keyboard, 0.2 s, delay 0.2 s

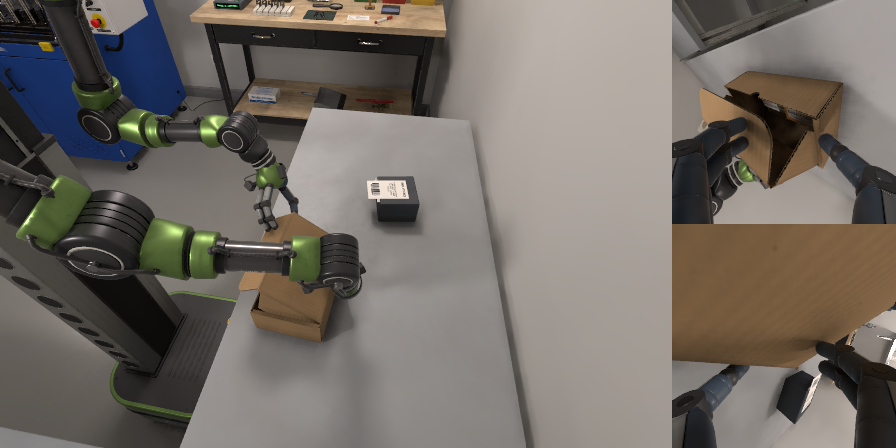R -4 663 469, -14 61 78, -38 -76 53, 73, tips 0 -47 146, 12 42 147, -12 45 146. L -132 633 562, 25 63 -74, 51 56 65, 76, tips 0 47 145, 12 -47 146, -12 -46 146. Base. Camera 753, 0 75 66, 100 0 0

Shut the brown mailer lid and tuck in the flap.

R> x1 index 0 2 1 L> d3 f3 s1 x12 middle 0 1 1
